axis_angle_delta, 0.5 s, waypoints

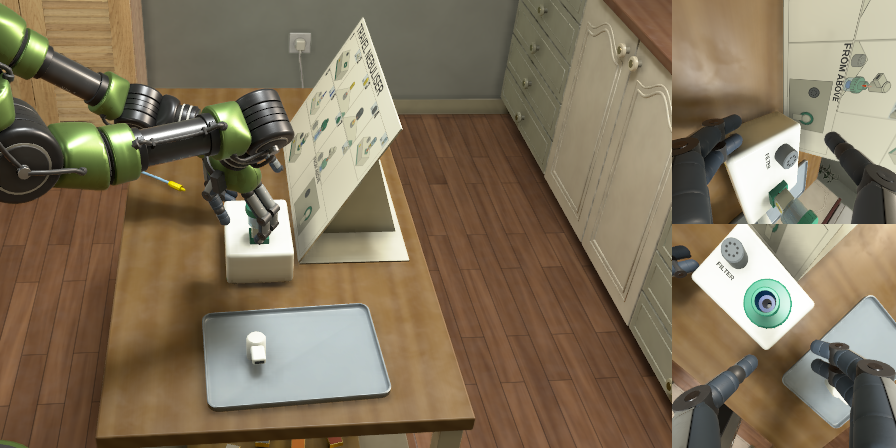R 549 -195 142, 16 1 -99, 37 -93 5, 57, tips 0 -38 145, 12 37 146, -12 37 147. L 667 -41 97, 47 -45 -76, 60 -46 65, 90, tips 0 54 146, 12 -54 146, -12 -53 146. Base. Camera -55 -1148 980, 52 62 -59, 79 -61 6

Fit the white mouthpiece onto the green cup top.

right position: -3.0 -4.0 -1.0; rotation: -0.17 -0.16 0.97 44.8; gripper: 5.7; thumb: 0.0 0.0 0.0; index: 0.0 0.0 -0.1; middle: 0.0 0.0 0.0
left position: 0.0 0.0 0.0; gripper: 9.1; thumb: 0.0 0.0 -0.1; index: 0.0 0.0 0.0; middle: 0.0 0.0 0.0
base: 0.0 0.0 0.0
